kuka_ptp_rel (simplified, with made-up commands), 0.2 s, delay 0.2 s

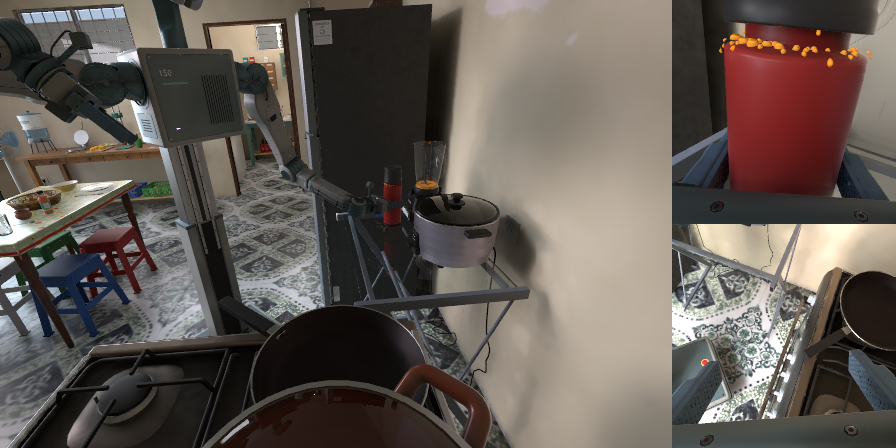R joints 7 100 132 -66 51 -36, 441 -312 1344, 35 53 -78, 92 -36 17, 110. L joints -4 22 75 -68 -68 -73, 459 636 913, 27 96 -9, 96 -27 0, 74. Torso joints 939. Camera 1173 -497 1422, -63 65 -42, 74 67 -6

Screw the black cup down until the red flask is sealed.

R: PTP_REL {A1 -6.45, A2 -4.31, A3 0.51, A4 11.12, A5 -11.17, A6 -10.80}
L: GRIP(63.8)
